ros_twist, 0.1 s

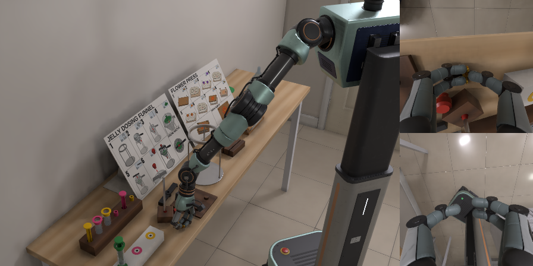R 271 -389 108, 1 2 -100, -76 -64 -2, 19, tips 0 -18 129, 12 17 130, -12 18 131. L -45 721 5, -13 18 -98, -58 79 22, 3, tips 0 12 130, 12 -8 130, -12 -8 131. Base. Camera -1192 1030 1229, 79 -26 -56, -31 -95 1

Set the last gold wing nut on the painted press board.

right_twist: {linear: {x: 0.000, y: 0.000, z: 0.000}, angular: {x: 0.00, y: 0.00, z: 0.00}}
right_gripper: {position: 0.019}
right_thumb: {thumb_x: 0.000, thumb_y: 0.000, thumb_z: 0.000}
right_index: {index_x: 0.000, index_y: 0.000, index_z: 0.000}
right_middle: {middle_x: 0.000, middle_y: 0.000, middle_z: 0.000}
left_twist: {linear: {x: 0.000, y: 0.000, z: 0.000}, angular: {x: 0.00, y: 0.00, z: 0.00}}
left_gripper: {position: 0.000}
left_thumb: {thumb_x: 0.000, thumb_y: 0.000, thumb_z: 0.000}
left_index: {index_x: 0.000, index_y: 0.000, index_z: 0.000}
left_middle: {middle_x: 0.000, middle_y: 0.000, middle_z: 0.000}
cmd_vel: {linear: {x: 0.000, y: 0.000}, angular: {z: 0.00}}
